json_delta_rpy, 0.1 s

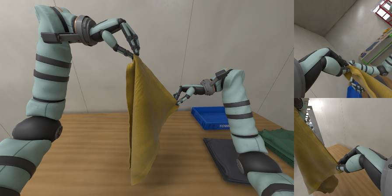R 506 -118 425, -43 68 -59, 82 57 5, 0, tips 13 32 105, 18 41 105, 6 45 107. L 439 33 605, -4 -69 -72, -1 72 -69, 0, tips 13 -30 105, 19 -42 105, 4 -41 106. Base. Head 0 18. Camera 155 0 606, 91 0 -42, 0 -100 0

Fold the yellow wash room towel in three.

{"right": {"position": {"x": 3.8, "y": 1.0, "z": 5.2}, "rotation": {"roll": -1.1, "pitch": -1.3, "yaw": -1.3}}, "left": {"position": {"x": 5.0, "y": 4.8, "z": 0.6}, "rotation": {"roll": 0.1, "pitch": 0.2, "yaw": 3.3}}}
